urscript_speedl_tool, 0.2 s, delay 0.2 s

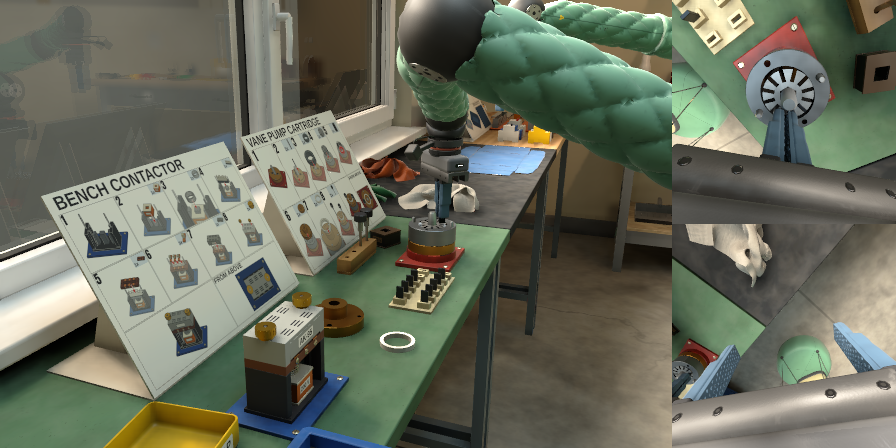R 439 194 1559, 0 100 -1, 87 1 49, 110. L 214 373 1260, 0 100 0, -36 0 93, 3. Camera 474, 0 30 95, 100 1 0

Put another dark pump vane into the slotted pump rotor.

speedl(in_tool([0.000, 0.000, 0.000, 0.00, 0.00, 0.00]), a=5) # right
rq_move(0) # right
speedl(in_tool([0.000, 0.000, 0.024, 0.00, 0.00, 0.00]), a=5) # left
rq_move(255) # left
